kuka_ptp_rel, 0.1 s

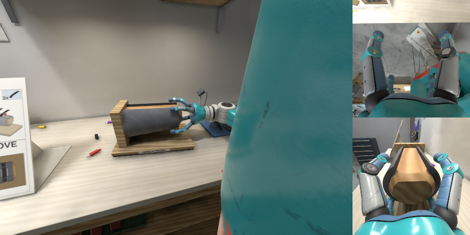R joints -18 19 32 97 -65 68 -133, 352 -436 971, 81 59 -1, 41 -57 -71, 112, tips 0 -62 123, 63 0 123, 0 63 123, -63 0 123. L joints 117 24 -72 85 -63 94 -2, 351 -49 1260, 0 0 -100, 0 -100 0, 126, tips 0 73 123, 73 0 123, 0 -73 123, -73 0 123. Torso joints 553. Base. Head -59 27. Camera 122 -79 1177, 45 -77 -45, -86 -51 0

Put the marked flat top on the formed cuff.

R: PTP_REL {A1 -0.10, A2 0.05, A3 0.12, A4 -0.08, A5 0.14, A6 0.15, A7 -0.08}
R: GRIP(111.9)
